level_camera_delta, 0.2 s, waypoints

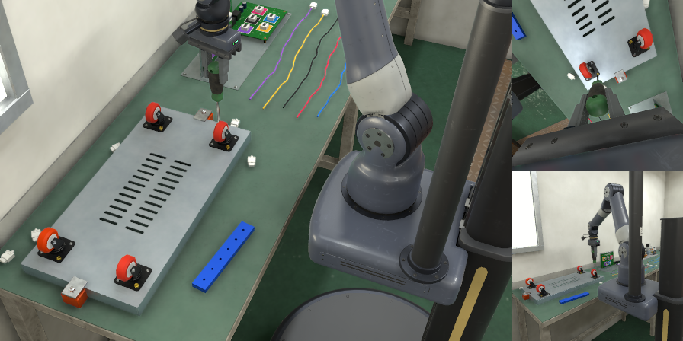R -90 871 1186, 0 100 0, -83 0 56, 31. Base. Camera 1049, 0 70 71, 100 0 0

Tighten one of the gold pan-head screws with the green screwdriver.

R500501500500554500490
